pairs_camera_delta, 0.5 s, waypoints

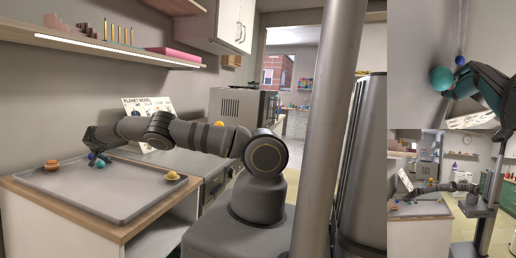R -365 133 990, 37 59 72, -83 -15 54, 11, tips 13 22 105, 13 56 105, 6 36 62. Base. Camera 348, 5 -98 -18

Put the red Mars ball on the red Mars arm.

position x=+0 y=+0 z=+0 grip=-11 thumb thumb_x=+0 thumb_y=+7 thumb_z=-2 index index_x=+0 index_y=-7 index_z=-2 middle middle_x=+0 middle_y=+0 middle_z=-2 | base forward=+0 left=+0 turn_left=+0.0
